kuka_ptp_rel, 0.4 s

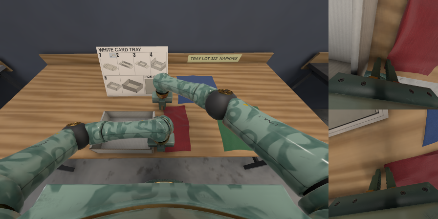R joints 74 -7 -89 38 100 -88 73, 550 13 14, -1 2 -100, -1 -100 -2, 14. L joints 52 16 -85 110 88 -119 130, 305 14 14, -1 0 -100, 1 -100 0, 14. Torso joints 344. Base. Head 0 54. Camera 136 0 570, 58 0 -81, 0 -100 0

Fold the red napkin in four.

R: PTP_REL {A1 2.47, A2 6.34, A3 0.89, A4 12.31, A5 1.49, A6 -5.12, A7 -4.18}
R: GRIP(20.1)
L: PTP_REL {A1 4.29, A2 -0.74, A3 -0.12, A4 2.43, A5 6.17, A6 -2.93, A7 -6.94}
L: GRIP(20.0)
